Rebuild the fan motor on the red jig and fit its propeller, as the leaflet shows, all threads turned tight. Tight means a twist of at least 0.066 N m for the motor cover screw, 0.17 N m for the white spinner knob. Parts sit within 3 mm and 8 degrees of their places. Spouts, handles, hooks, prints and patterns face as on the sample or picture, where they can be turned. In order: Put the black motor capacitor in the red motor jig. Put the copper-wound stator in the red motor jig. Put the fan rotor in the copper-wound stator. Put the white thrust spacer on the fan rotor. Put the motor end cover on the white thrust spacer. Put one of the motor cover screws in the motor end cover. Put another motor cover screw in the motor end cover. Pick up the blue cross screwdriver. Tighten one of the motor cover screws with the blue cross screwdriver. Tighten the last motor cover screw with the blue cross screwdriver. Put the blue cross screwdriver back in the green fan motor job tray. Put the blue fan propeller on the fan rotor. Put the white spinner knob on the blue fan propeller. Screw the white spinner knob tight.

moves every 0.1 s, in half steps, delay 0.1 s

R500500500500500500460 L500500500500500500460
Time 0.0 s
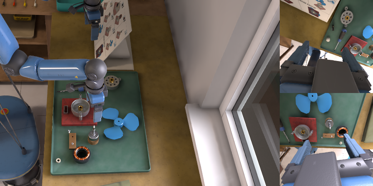C551 R497802470500600500533500406094e424766491 L487787565500600500533500406094e413751586

R495500507500500500460 L494500505500500500460
R487500513500500500460 L484500513499500498460
R473500530 L469500528499500493500
R458502550500500497466 L450500543497500484500
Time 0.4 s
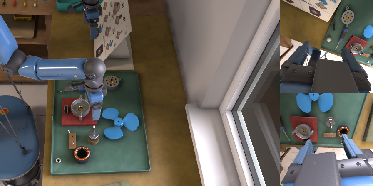C551 R496802472500600500533500406077e422767492 L485787567501600500533499406086e412752586

R446504564499500496500 L434504556495500481471
R438504573 L426504565496500483500
R435508576 L423508567500500487500
R435512576 L424514565502500493500
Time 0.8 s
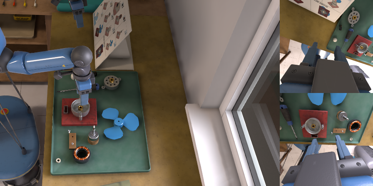C551 R484803487502600499533499406050e410770497 L471787580515599497532492406050e394764594

R437516574501500502500 L425522563
R437516572501500504500 L425526563503500503500
R437518572 L425532563505498506500
R437520574 L425536563505498509500
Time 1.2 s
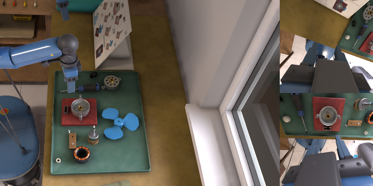C551 R469806503501600499533499406050e394772500 L454792594516599498532493406050e375770600

R440518572 L422538563502500512500
R445516563 L423540560501500514500
R459514548 L424542559503500516500
R474510531 L425542560503500516500
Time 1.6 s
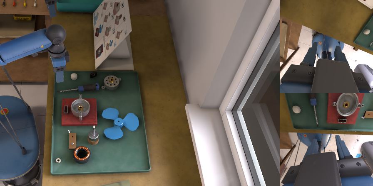C551 R456810518501600499533499406050e383771497 L436801608507600500533498406050e360772602

R487506516 L430540557500500513500
L436536552
L452528542
R500498500501500502500 L467518526
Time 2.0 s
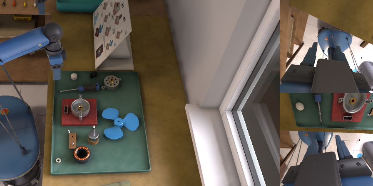C551 R454812521500600499533499406050e380771495 L421810620500600499533500406050e349772599

L483508514
hold
hold
hold
